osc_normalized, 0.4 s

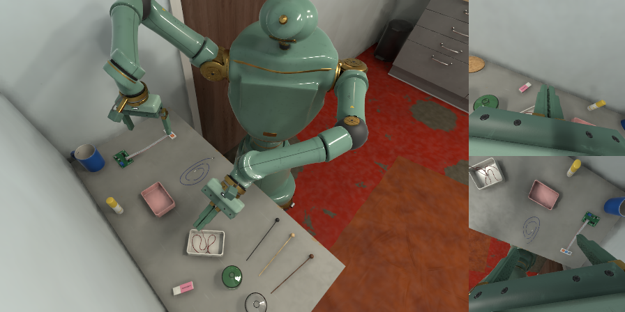R 423 -383 303, 0 0 -100, 0 -100 0, 110. L 669 -177 222, 69 -56 -45, -55 -82 18, 2. Camera 886 -51 876, -57 -8 -82, -15 99 0

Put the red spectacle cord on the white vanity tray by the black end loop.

[0.000, 0.000, 0.000, 0.000, 0.000, 0.000, -1.00, 0.009, -0.008, -0.375, 0.100, 0.133, 0.011, 1.00]
